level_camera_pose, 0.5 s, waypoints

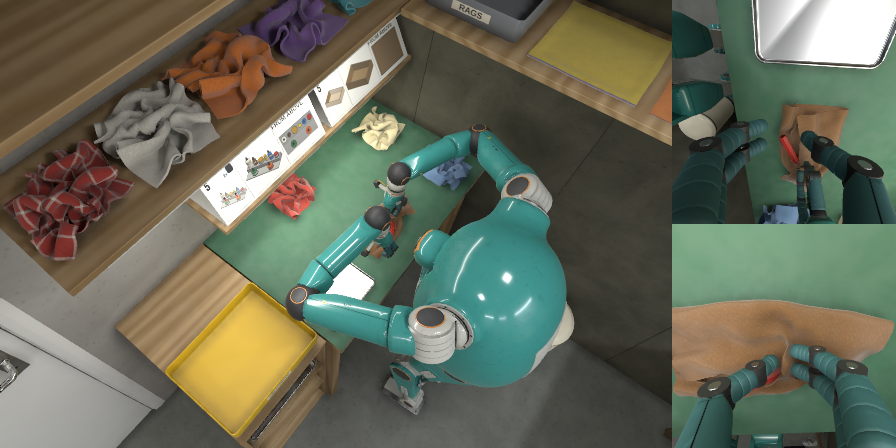R 208 1389 862, 0 100 0, 62 0 79, 12, tips 0 -15 144, 12 15 146, -12 15 145. L 157 1316 700, 13 98 17, -79 0 62, 36, tips 0 27 145, 12 -26 147, -12 -26 147. Base. Camera 1422, 1 86 51, 100 -1 0
R552847466500600500562500579012t500500500i500500500m500500500 L539829425513598517421500562036t500500500i500500500m500500500 B500500500

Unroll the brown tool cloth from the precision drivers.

R552847466500600500562500579003t500505499i500496499m500496499
